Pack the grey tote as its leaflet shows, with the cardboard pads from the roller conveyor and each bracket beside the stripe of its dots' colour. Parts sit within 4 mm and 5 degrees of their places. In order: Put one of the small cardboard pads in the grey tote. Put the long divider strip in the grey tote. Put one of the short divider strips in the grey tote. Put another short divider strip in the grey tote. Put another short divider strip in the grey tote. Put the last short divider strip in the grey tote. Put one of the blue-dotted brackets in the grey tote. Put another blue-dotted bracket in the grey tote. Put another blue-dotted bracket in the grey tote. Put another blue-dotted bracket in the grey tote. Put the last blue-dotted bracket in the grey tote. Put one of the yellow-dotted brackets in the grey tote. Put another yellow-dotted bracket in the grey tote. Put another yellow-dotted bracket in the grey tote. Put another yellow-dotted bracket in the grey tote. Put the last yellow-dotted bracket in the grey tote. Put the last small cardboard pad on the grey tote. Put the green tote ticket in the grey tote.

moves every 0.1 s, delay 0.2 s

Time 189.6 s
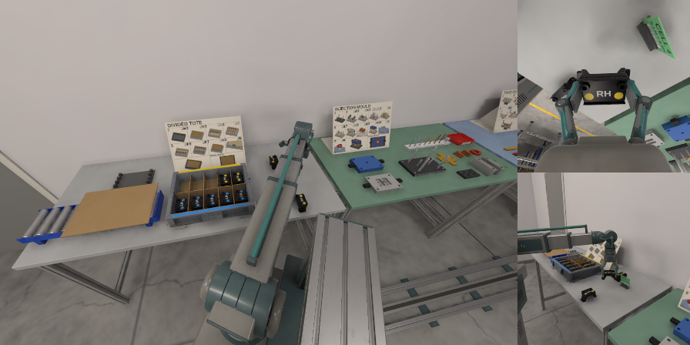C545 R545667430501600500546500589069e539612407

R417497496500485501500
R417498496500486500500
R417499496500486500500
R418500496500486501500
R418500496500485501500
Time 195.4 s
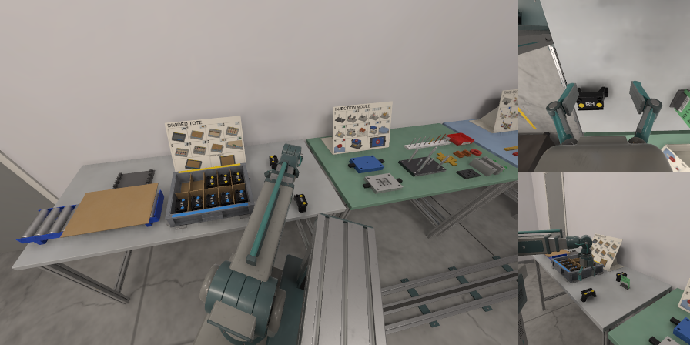C545 R538675398499600500481499598084e529619375

R534500492
R518500496
hold
R502500500
hold
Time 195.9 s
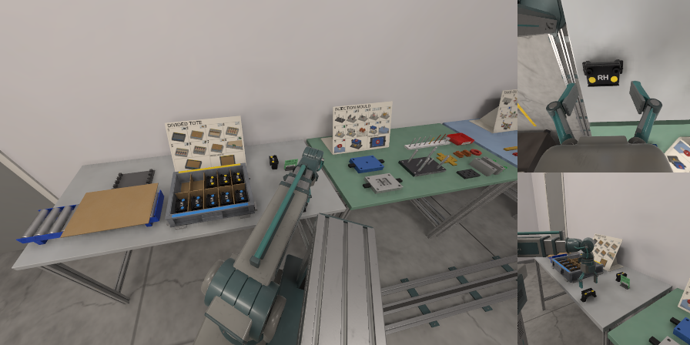C545 R552675394499600500481500598084e541620372

hold
R500504500
R500508500
R500516500
R500523500
R500528500500499500500
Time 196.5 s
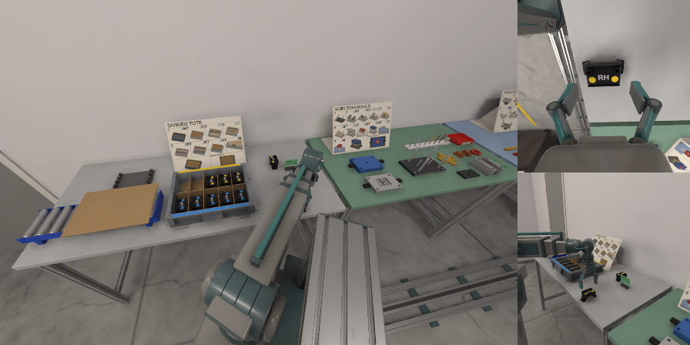C545 R553678394500600500481500598084e541621372

R500529500
R500524500
R501517500
hold
hold
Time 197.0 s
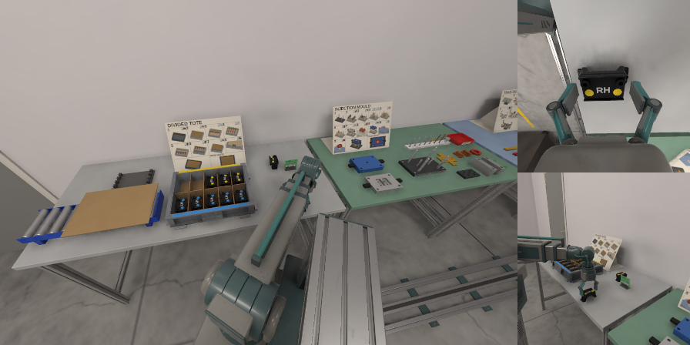C545 R553688394500600500480500598084e541630372

hold
R499500500500500500474
hold
hold
hold
hold
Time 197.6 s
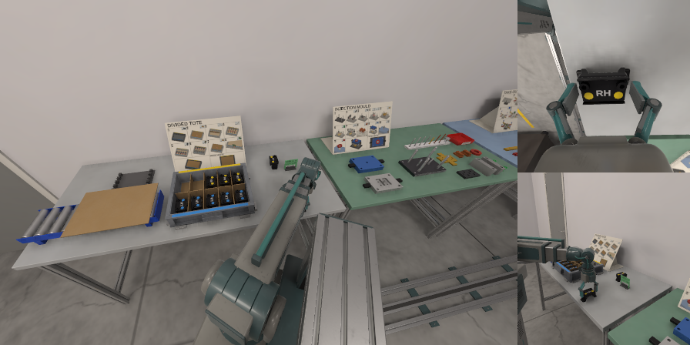C545 R553689394500600500480500598076e541631372

hold
hold
hold
R500494500
R500485500
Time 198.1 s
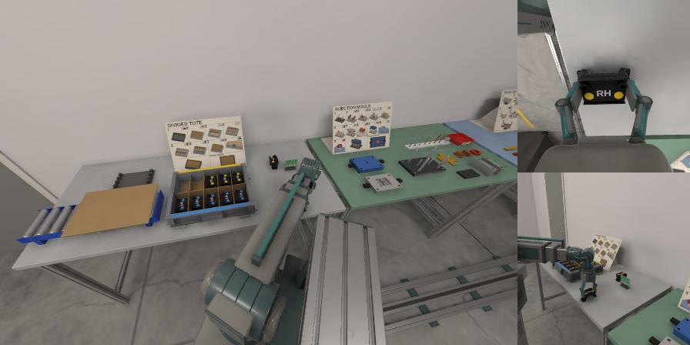C545 R553689394500600500480500598069e541631372

R500469500
R499456500
R493452501
R483457503
R464470507
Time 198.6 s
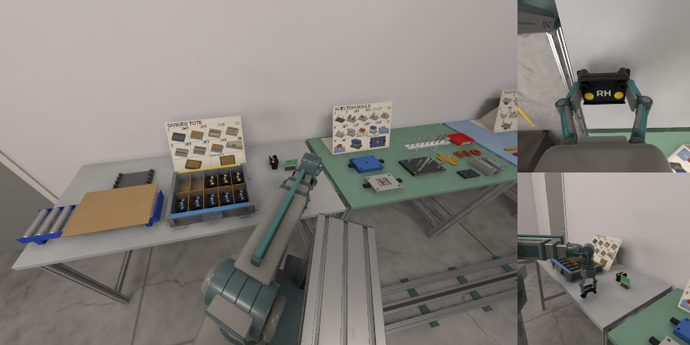C545 R552678394500600500480500598069e540620372

R447482510
R432491513
R426494514
R423495515
R423495515
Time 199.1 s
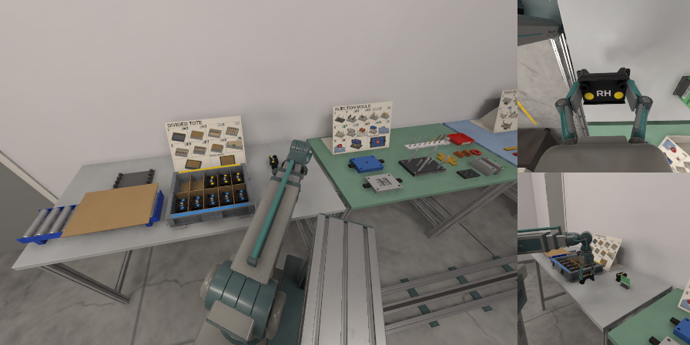C545 R537668397500600500480500598069e527614374

R422496515
R422496515
R422497515500501501500
R422498515
R422499515
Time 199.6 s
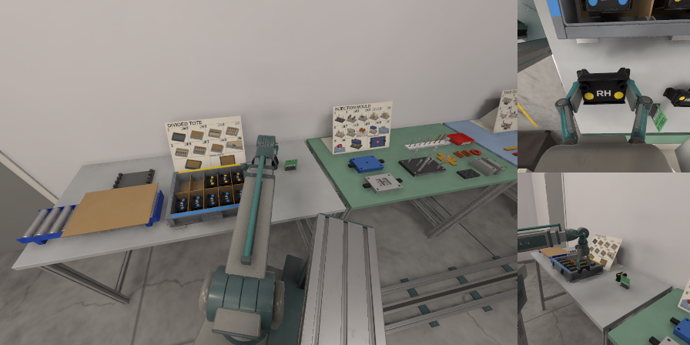C545 R501666405501600500480500598069e496612380

R422500515
R422501516
R422501516
R422502516
R422503515
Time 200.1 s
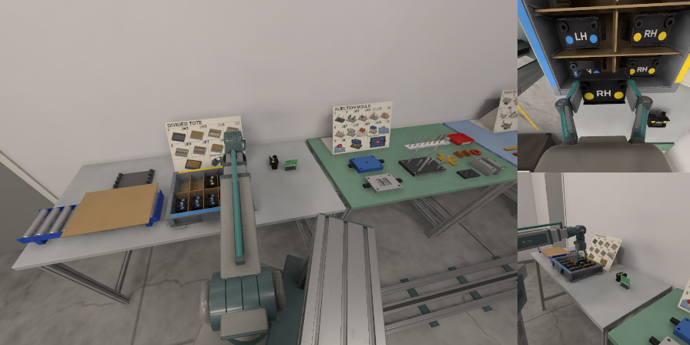C545 R471666410501600500481500598069e474612386

R422503515
R423503515
R428503515
R435503513
R451502510
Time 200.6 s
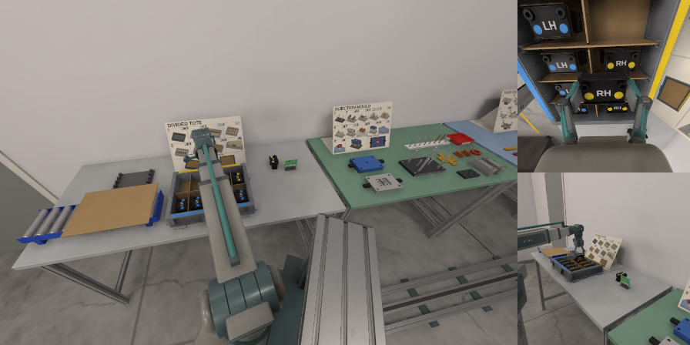C545 R435667418501600500481500598069e441612395

R467501507
R483501503
hold
hold
hold
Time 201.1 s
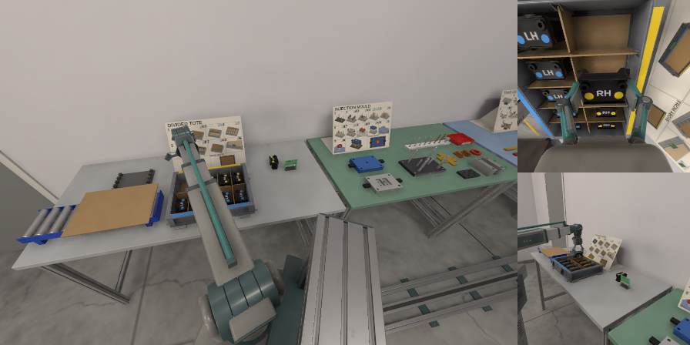C545 R418668421500600500481500598069e429613399

hold
R500504501
R500510501
R500521501
R500530500
R501537500
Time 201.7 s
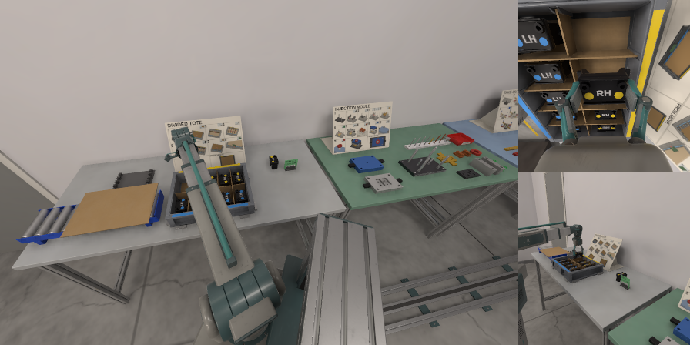C545 R418670422500600500481500598069e429614399

R501538500
R501531500
R500521500
R500512500
R500507500500500500515
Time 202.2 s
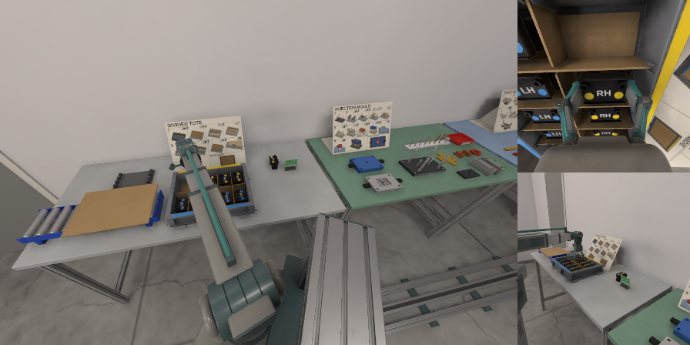C545 R418685422500600500481500598069e429627399

hold
hold
hold
hold
hold
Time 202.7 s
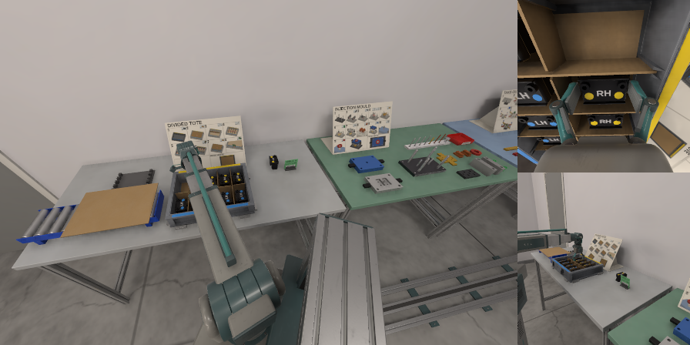C545 R418687422500600500481500598084e429629399

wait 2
R500493500
R500485501
R502472501
R506464503
R517467508
R531477515500501500500
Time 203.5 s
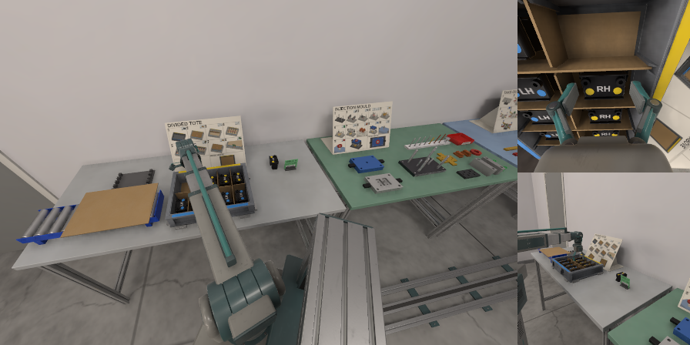C545 R418682422500600500481500598084e429625399

R548490524
R560497530
R567500533500501500500
R570501533
R570502534
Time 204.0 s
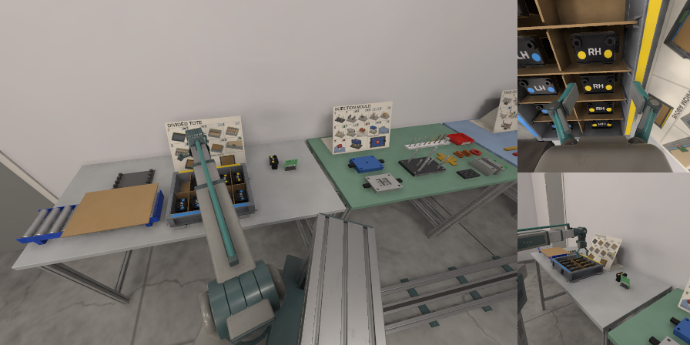C545 R435673430500600500482500598084e446618408

R571502534500501499500
R570502534
R570501534500501499500
R570501534
R570501534500501499500
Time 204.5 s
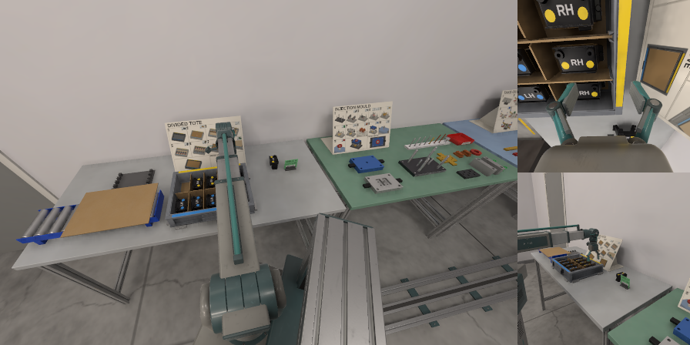C545 R465674444500600499483500599084e472618421

R571502534
R570502534501502499500
R570502534
R569501534
R565501532500501500500
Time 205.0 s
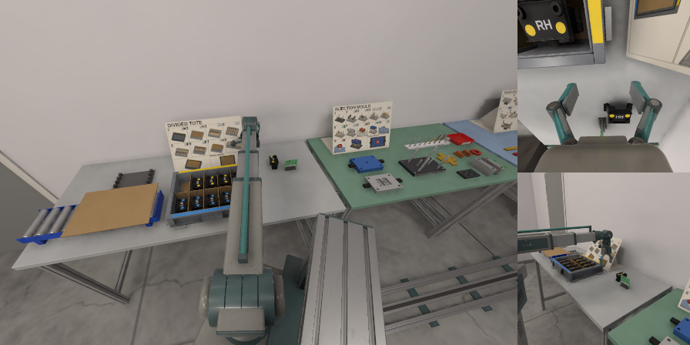C545 R495675458500600500485500599084e497619435

R558501528
R543501521
R529501514
R515501507
hold
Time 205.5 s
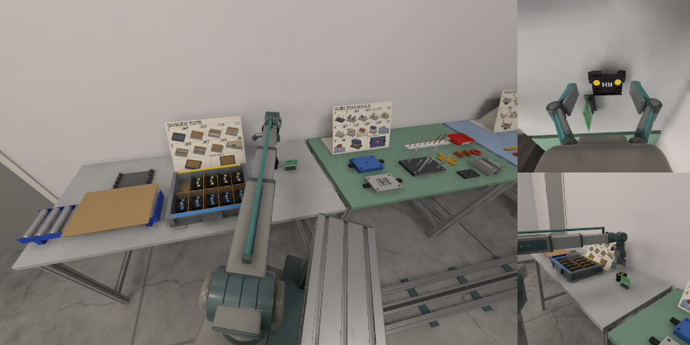C545 R520675470499600500486500599084e517619446

hold
hold
R500503500
R500508500
R500516500
R500523500
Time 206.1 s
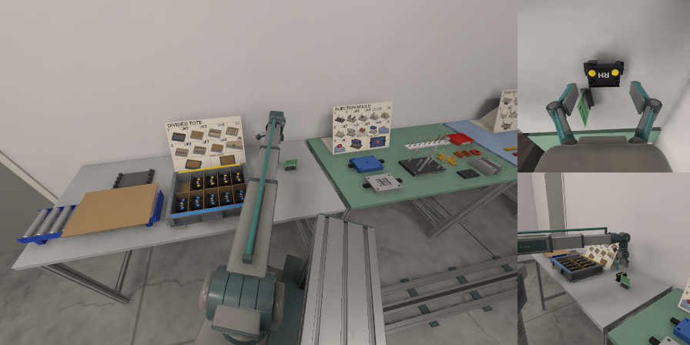C545 R523675471500600500486500599084e518619447

R500528500
R500529500
R500524500
R500516500
R500509500
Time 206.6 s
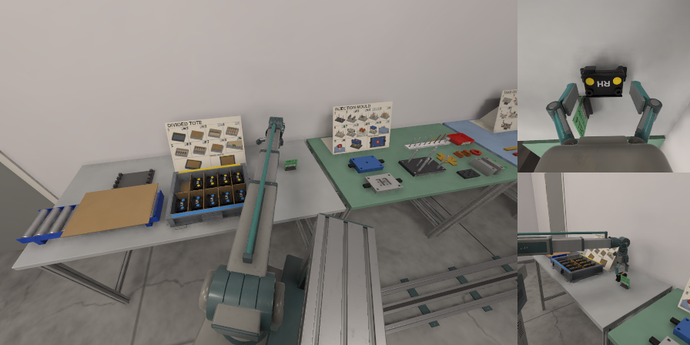C545 R523686471500600500486500599084e518629447

hold
hold
R500500500500501500474
hold
hold
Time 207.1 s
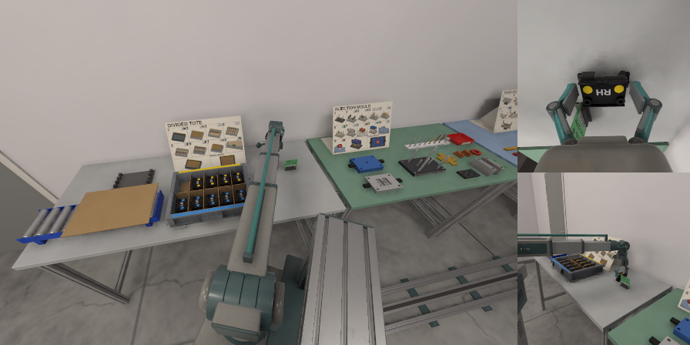C545 R523689471500600500486500599084e518631447

hold
hold
hold
hold
hold
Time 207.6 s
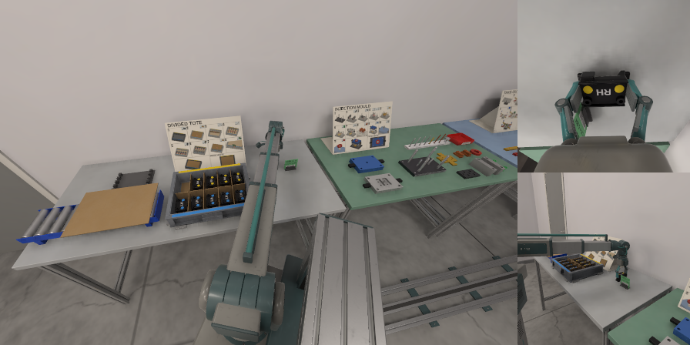C545 R523689471500600500487500599069e518631447

R500492500
R500483500
R500466500
R500455499
R495452498500502500500
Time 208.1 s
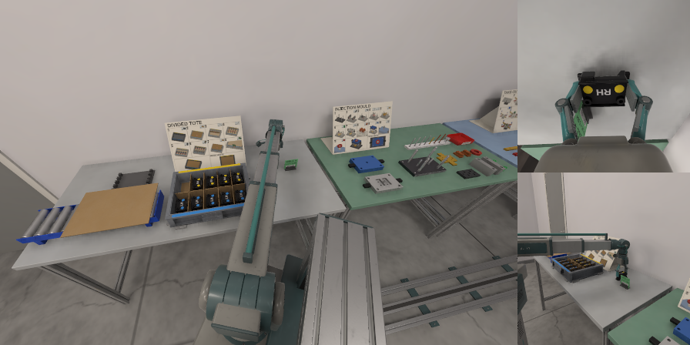C545 R523684471500600500487500599069e518627447

R489460495500505500500
R477473490500514500500
R466484485500523500500
R455492480500532500500
R450495477500537500500
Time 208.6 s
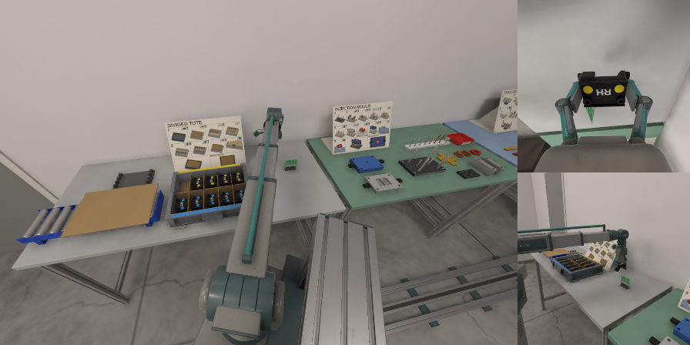C545 R516669469500600500500500600069e513614444

R447496476500539500500
R446496476500540500500
R446496476500540500500
R445496476500540500500
R446496476500540500500
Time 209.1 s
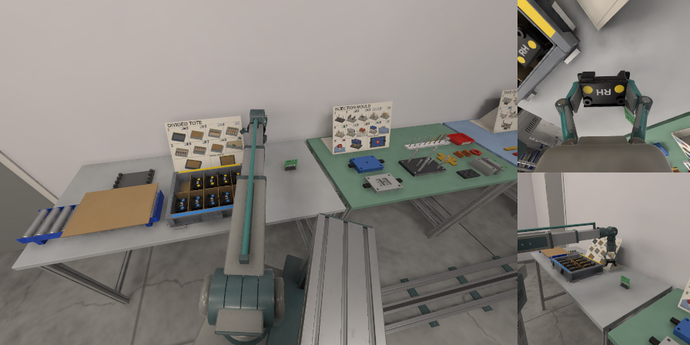C545 R494667459501600500554499584069e493612434

R446496476500540501500
R446497476500540501500
R446498476500540501500
R446499476500540500500
R446499476500540500500
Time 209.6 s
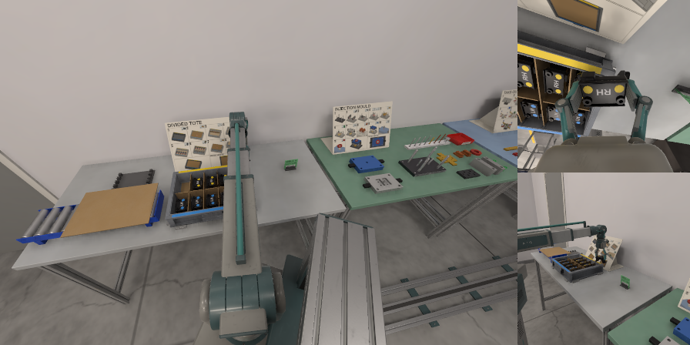C545 R473666450501600500589499546069e477611426

R446500476500540500500
R445500476500540501500
R445501476500540501500
R446501476500540501500
R446501476500540500500
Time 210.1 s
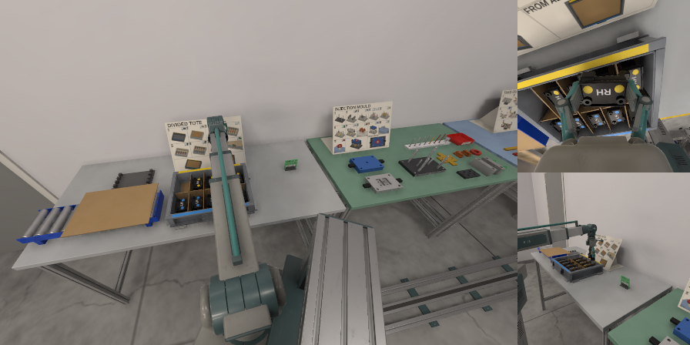C545 R448666439501600500598499482069e454611415

R446502476500540500500
R446502476500540500500
R446502476500540501500
R446502476500540501500
R446502476500540501500
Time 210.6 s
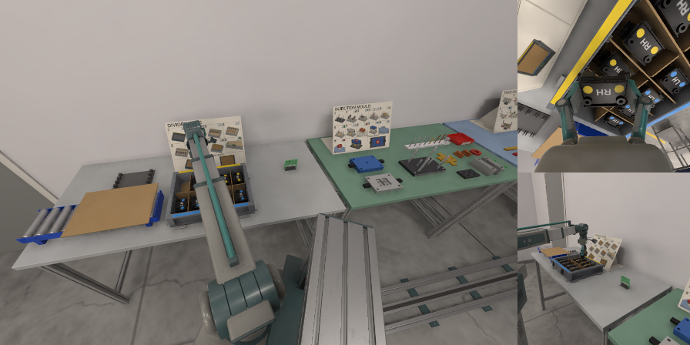C545 R424666429501600500572499431069e434612406

R449503478500538500500
R454502480500535500500
R465502485500527500500
R476501489500518501500
R487500494500510501500
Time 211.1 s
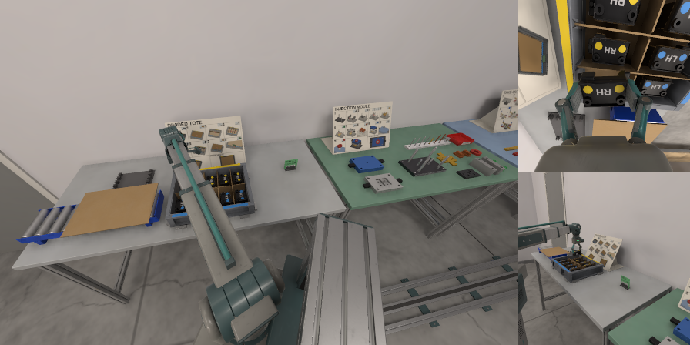C545 R404668420501600500527499404069e416613399

hold
hold
hold
hold
R500505500
R500511500
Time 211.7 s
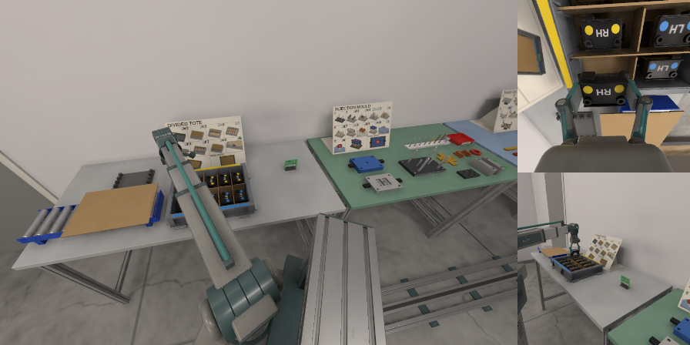C545 R400668419500600500518500402069e414613398

R500522500
R500530500
R500537500
R500537499501499500500
R500531499
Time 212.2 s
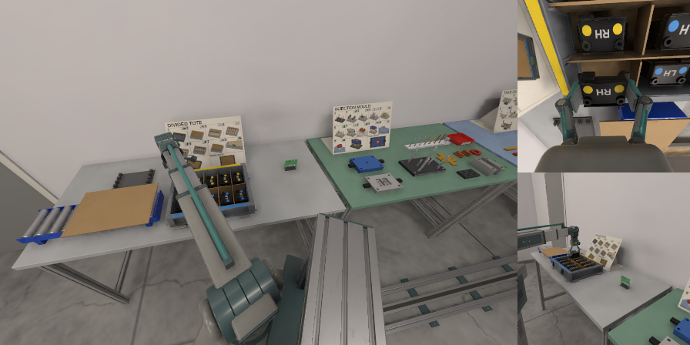C545 R400677419500600500518500402069e414621398

R500522499
R501513500
R500507501500500500515
hold
R500501500
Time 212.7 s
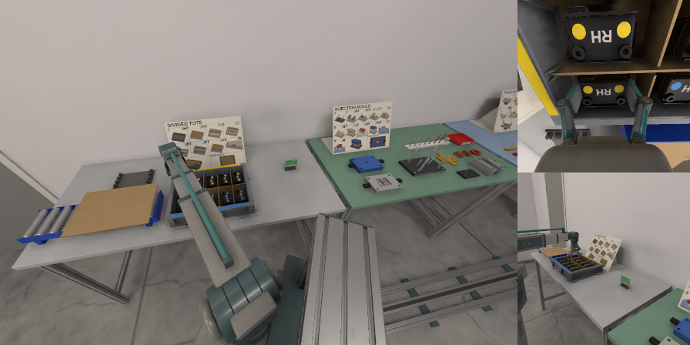C545 R400686418500600501519500402069e414628397

hold
hold
hold
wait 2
R500492500
R499484500
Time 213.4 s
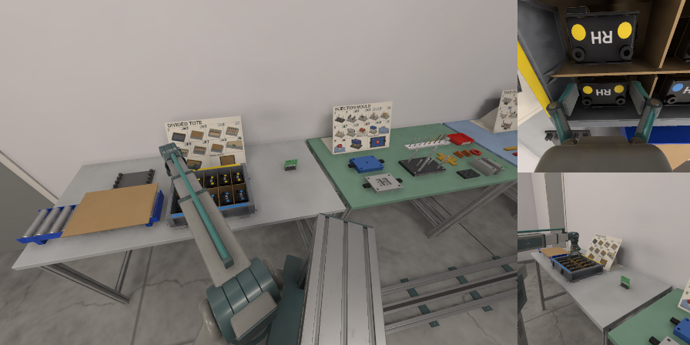C545 R400687418500600500519500402084e414629397

R498470500
R495463501500499500460
R490466503503494498460
R484476504506489497460
R481487505509485496460
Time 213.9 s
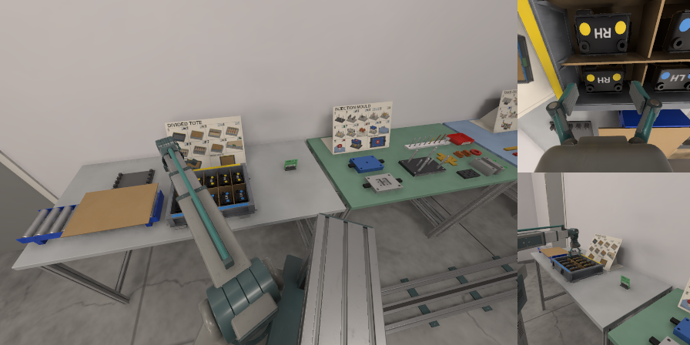C545 R399675419501600501521501402082e412619397

R480493505510483496463
R476495507512478493500
R470496509513474491500
R465495510515470488500
R464495509515470487500
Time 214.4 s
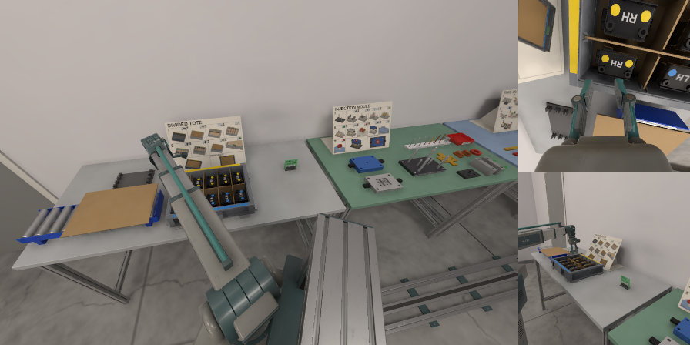C545 R390671421507598517547512413036e401617392

R471496507512476488500
R479497505509483491500
R489498503505491495500
hold
hold
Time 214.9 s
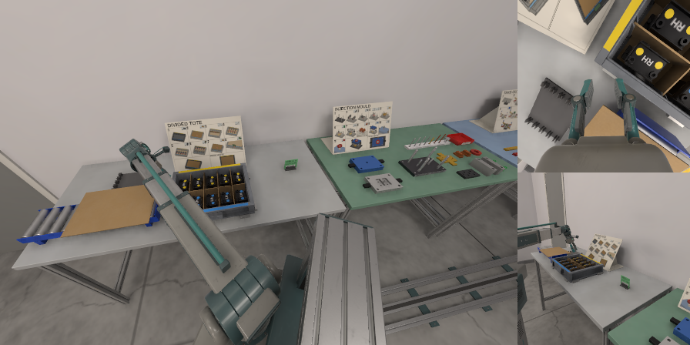C545 R378670425513592536575515435036e388618386

R500500500
hold
B499500501
B495498504
B487493512
B478487521
B469482529
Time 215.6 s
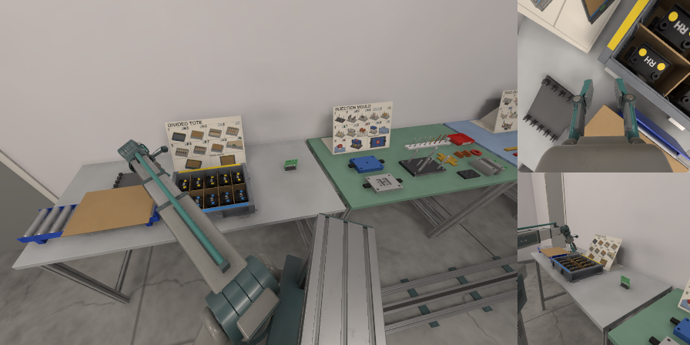C545 R378670424513592537576515436036e389618385

B460478536
B452476543
B445474549
B439473553
B435474556
